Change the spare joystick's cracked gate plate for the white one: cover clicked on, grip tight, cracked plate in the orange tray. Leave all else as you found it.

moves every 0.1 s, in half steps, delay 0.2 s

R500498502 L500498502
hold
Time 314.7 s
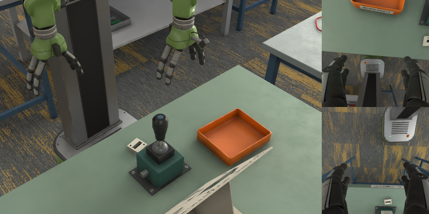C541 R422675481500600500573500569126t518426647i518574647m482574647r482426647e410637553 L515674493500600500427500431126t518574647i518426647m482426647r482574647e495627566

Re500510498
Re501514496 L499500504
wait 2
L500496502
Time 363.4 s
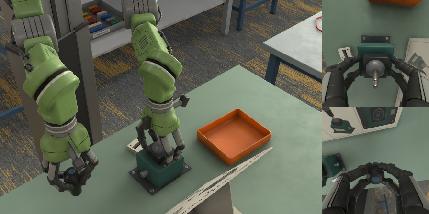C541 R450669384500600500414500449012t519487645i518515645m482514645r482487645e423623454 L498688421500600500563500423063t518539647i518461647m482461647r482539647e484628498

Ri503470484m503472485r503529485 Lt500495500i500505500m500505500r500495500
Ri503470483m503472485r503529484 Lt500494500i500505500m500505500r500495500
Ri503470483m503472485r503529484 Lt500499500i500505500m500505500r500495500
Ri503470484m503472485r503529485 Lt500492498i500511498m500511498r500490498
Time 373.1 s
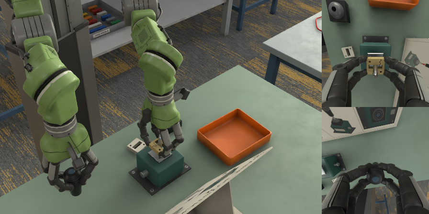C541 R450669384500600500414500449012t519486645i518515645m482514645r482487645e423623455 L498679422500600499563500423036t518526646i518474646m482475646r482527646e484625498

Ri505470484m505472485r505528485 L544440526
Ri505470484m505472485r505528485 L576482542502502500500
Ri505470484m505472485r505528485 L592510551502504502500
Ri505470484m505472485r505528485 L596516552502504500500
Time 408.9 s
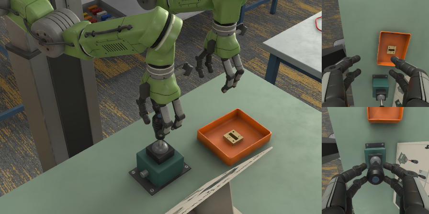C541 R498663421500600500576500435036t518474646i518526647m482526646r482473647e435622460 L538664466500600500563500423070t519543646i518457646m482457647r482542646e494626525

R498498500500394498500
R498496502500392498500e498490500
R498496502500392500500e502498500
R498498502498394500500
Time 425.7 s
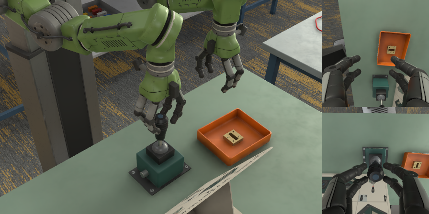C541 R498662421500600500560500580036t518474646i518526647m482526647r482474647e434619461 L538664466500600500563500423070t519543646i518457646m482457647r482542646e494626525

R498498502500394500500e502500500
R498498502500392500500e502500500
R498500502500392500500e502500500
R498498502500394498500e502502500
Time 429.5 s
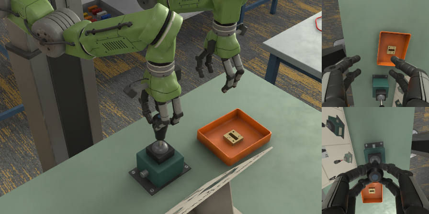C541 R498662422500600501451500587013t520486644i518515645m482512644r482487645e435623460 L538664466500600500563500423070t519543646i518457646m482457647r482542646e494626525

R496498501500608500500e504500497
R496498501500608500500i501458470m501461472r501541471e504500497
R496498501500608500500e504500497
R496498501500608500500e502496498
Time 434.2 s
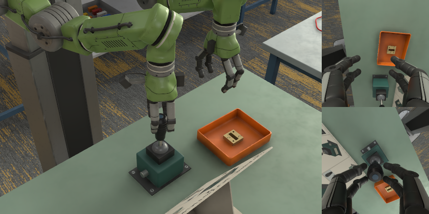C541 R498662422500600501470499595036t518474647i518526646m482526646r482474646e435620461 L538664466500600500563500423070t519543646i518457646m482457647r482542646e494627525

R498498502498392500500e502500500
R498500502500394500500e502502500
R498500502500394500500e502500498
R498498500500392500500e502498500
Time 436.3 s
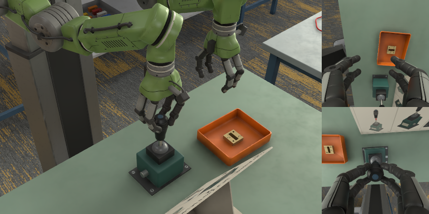C541 R498662421500600500421500439020t519482647i518519646m482518646r482483647e434620461 L538664466500600500563500423070t519543646i518457646m482457647r482542646e494627525

Rt500508498i500491497m500492497r500509497
Rt500522491i500473486m500473486r500528485
Rt500532483i500458473m500459473r500543471
R498498502500524500500t500531482i500459472m500460473r500542471
R498496500500568500500t499524487i500466480m500467481r500534479
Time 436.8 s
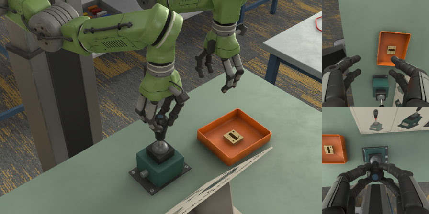C541 R498662421500600501421500439013t519486645i518515645m482514645r482486645e434620461 L538664466500600500563500423070t519543646i518457646m482457647r482542646e494627525

R498496500500602500500t499522489i500467482m500469483r500532482
R498496500500616500500t498524487i500465479m500467480r500534479e504508497
R498496500500616500500t499527485i500461476m500463477r500538475
R498496500500616500500t499530482i500458471m500459472r500542470e502500500
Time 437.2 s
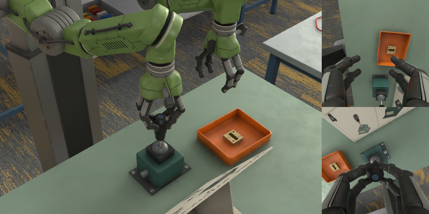C541 R498662422500600501400500496013t519486645i518515645m482514645r482487645e435623460 L538664466500600500563500423070t519543646i518457646m482457647r482542646e494627525

R498496500498616500500t499531480i500456469m500458470r500543468e502498500
R498496500500616500500e502496500
R498496500500616500500e502498500
R498496500500616500500e502496500
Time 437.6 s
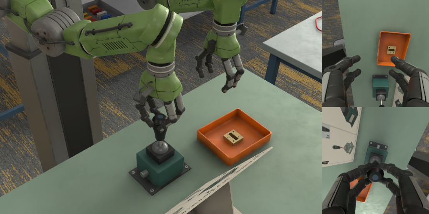C541 R498662422500600500423500563012t520487645i518515645m482513645r482487645e435623460 L538664466500600500563500423070t519543646i518457646m482457647r482542646e494626525

R496496503500616500500e502496500
R496496503500616500500e502498500
R496496503500618500500e502500498
R496496503500616500500e502500500
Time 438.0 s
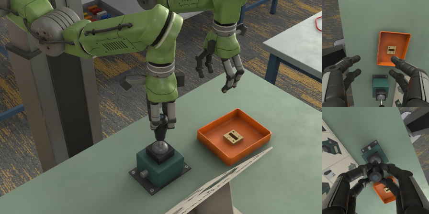C541 R498662421500600500505500600012t520487645i518515645m482513645r482487645e435623460 L538664466500600500563500423070t519543646i518457646m482457647r482542646e494626525

R496496503500616500500e502500500
R496496503500616500500e504498497
R498496502500616500500e502496500
R498496502500616500500e504498499
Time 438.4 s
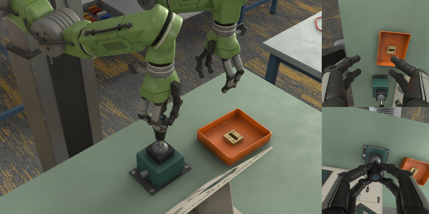C541 R498662421500600500577500564012t520487645i518515645m482513645r482487645e435623460 L538664466500600500563500423070t519543646i518457646m482457647r482542646e494626525

R498496502500616500500e504498499
R498496502500616500500e504498497
R499496504500616500500e502498500
R499496504500616500500t498531481i501456469m501458471r501543469e502498500
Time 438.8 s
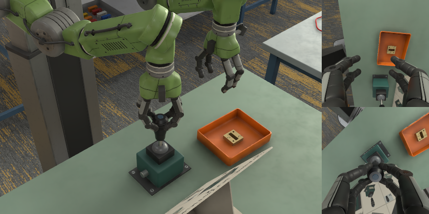C541 R498662421500600500599500486012t520487645i518515645m482513645r482487645e435623460 L538664466500600500563500423070t519543646i518457646m482457647r482542646e494626525

R498496502502618500500e502498498
R498496502502618500500i501457470m501458471r501543470
R498498502500592500500i501457470m501458471r501542470
R498496502500550500500m500458470r500543468
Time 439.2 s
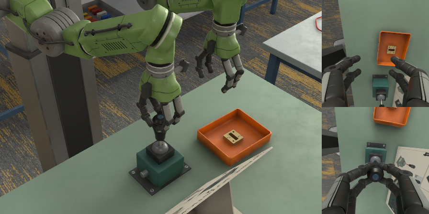C541 R498662421500600500557500418010t520488645i518514645m482513645r482487645e435624460 L538664466500600500563500423070t519543646i518457646m482457647r482542646e494626525

hold
hold
hold
R498498502500532500500t499526485i500462474m500462475r500539473
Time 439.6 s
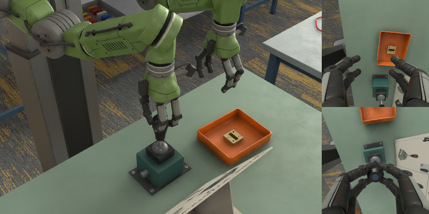C541 R498662421500600500550500414010t520488645i518514645m482514645r482487646e435624460 L538664466500600500563500423070t519543646i518457646m482457647r482542646e494626525

Rt499509495i500481490m500482490r500519489e504500499
Rt499488501i500509500m500509500r500491500
Rt499480502i500519501m500519501r500480501
R498496502t499478502i500522502m500521502r500477501
Ri500517501m500515502r500480501
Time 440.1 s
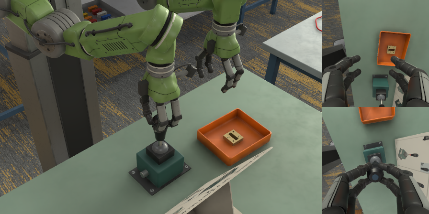C541 R497662421500600500544500410026t519478645i518520645m482520645r482482645e435624460 L538664466500600500563500423070t519543646i518457646m482457647r482542646e494626525

Rt500496500i500506500m500506500r500493500
Rt500501500i500501500m500501500r500500501
R498486502i500498500m500499500r500503500
R498464502t500502500
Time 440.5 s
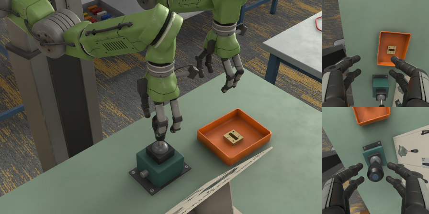C541 R498662421500600500539500408054t519465646i518535646m482534646r482464646e435624460 L538664466500600500563500423070t519543646i518457646m482457647r482542646e494626525

R493452487r500501500
R486452460
R475466436
R461484418
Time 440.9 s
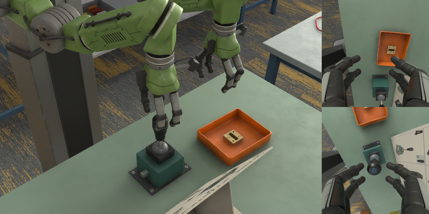C541 R497655419500600500538500407051t519467647i518533646m482533646r482467647e436620459 L538664466500600500563500423070t519543646i518457646m482457647r482542646e494626525

R447496419
R435500431
R437500451
R447500470
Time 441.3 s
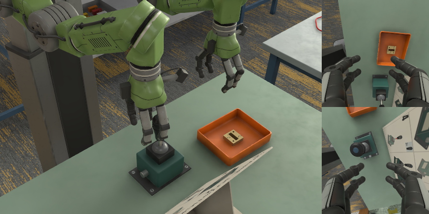C541 R488652403500600501538501407050t519467647i518533646m482533646r482467647e436616454 L538664466500600500563500423070t519543646i518457646m482457647r482542646e494626525

R467498486
R485498497
hold
hold
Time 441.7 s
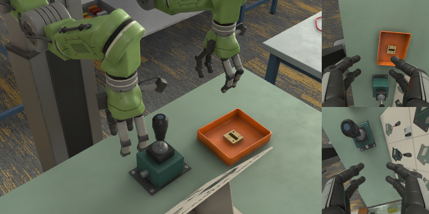C541 R479652397500600500538500407050t519467647i518533646m482533646r482467647e432616453 L538664466500600500563500423070t519543646i518457646m482457647r482542646e494626525

hold
hold
R498498502
hold
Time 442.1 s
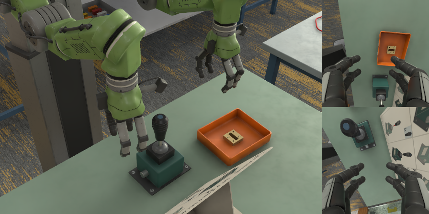C541 R479653397500600500538500407050t519467647i518533646m482533646r482467647e432616453 L538664466500600500563500423070t519543646i518457646m482457647r482542646e494626525

hold
hold
hold
hold
hold
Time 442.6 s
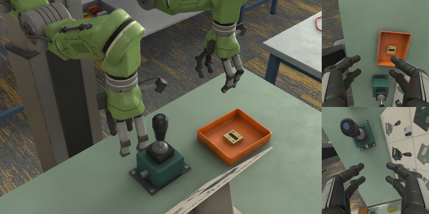C541 R479653397500600500538500407050t519467647i518533646m482533646r482467647e432616453 L538664466500600500563500423070t519543646i518457646m482457647r482542646e494626525

hold
hold
hold
hold
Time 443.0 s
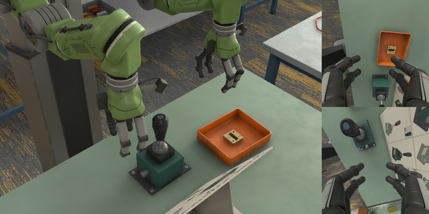C541 R479653397500600500538500407050t519467647i518533646m482533646r482467647e432616453 L538664466500600500563500423070t519543646i518457646m482457647r482542646e494626525

done
